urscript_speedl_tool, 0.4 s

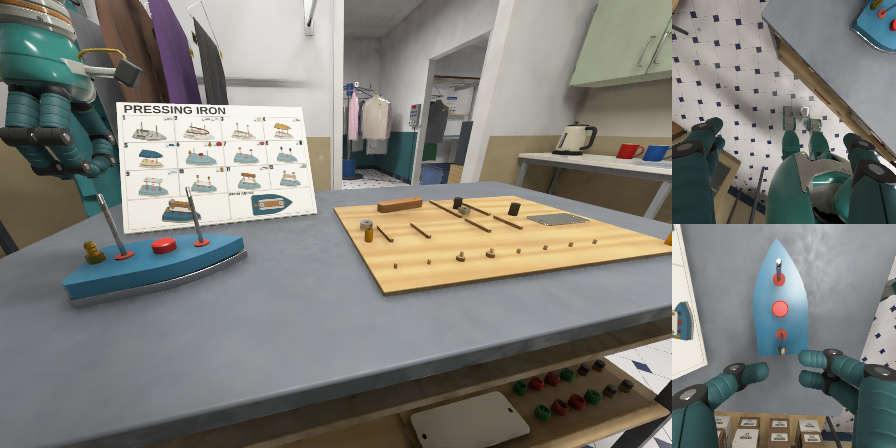R -310 55 285, 1 100 -4, 37 -4 -93, 28, tips 0 -23 129, 12 22 131, -12 22 131. L -277 -98 -71, 0 100 0, 62 0 78, 126, tips 0 75 145, 12 -74 147, -12 -74 147. Base. Head -52 23. Camera 210, 0 39 92, 100 0 0

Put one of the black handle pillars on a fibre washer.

speedl(in_tool([0.000, 0.000, -0.001, 0.00, 0.00, 0.00]), a=5) # right
rq_move(137) # right
set_thumb([0.000, -0.050, 0.038]) # right
set_index([0.000, 0.055, 0.038]) # right
set_middle([0.000, 0.055, 0.038]) # right
speedl(in_tool([0.000, 0.000, 0.000, 0.00, 0.00, 0.00]), a=5) # left
rq_move(0) # left
set_thumb([0.000, 0.000, 0.000]) # left
set_index([0.000, 0.000, 0.000]) # left
set_middle([0.000, 0.000, 0.000]) # left
set_base([0.000, 0.000, 0.000])
set_head([0.00, 0.00])
